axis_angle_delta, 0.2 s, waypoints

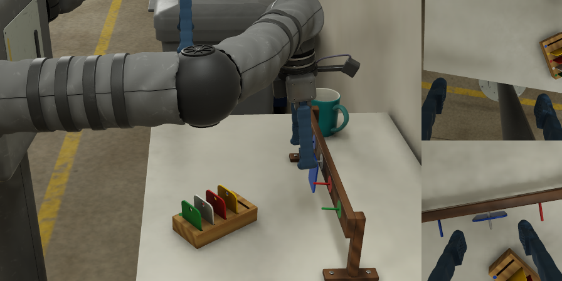R 578 51 989, 13 1 -99, 7 -100 0, 76. L 352 221 1144, 0 0 -100, 8 -100 0, 124. Camera 444 -989 1566, -3 88 -48, 100 4 0

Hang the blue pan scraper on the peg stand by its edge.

right position: -1.7 -0.2 3.8; rotation: 0.14 0.99 0.00 0.5
left position: 0.0 0.0 0.0
